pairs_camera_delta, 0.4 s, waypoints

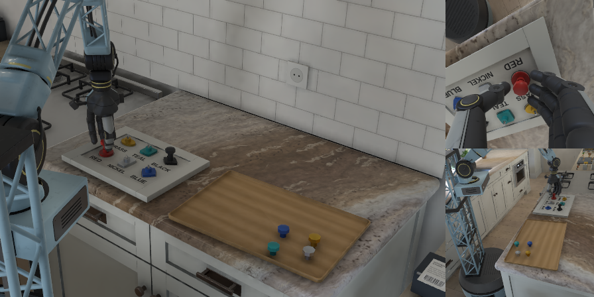R -370 -27 2005, -2 88 47, -40 -43 81, 37, tips 0 -31 176, 30 28 178, 0 29 178, -30 29 178. Camera 1913, 2 -88 -47

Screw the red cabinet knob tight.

position x=+1 y=+0 z=+1 rotation rx=+0.8 ry=-43.2 rz=-22.5 grip=+1 thumb thumb_x=+0 thumb_y=+0 thumb_z=+1 index index_x=+0 index_y=+0 index_z=+0 middle middle_x=+0 middle_y=+1 middle_z=+0 ring ring_x=+0 ring_y=+0 ring_z=+0
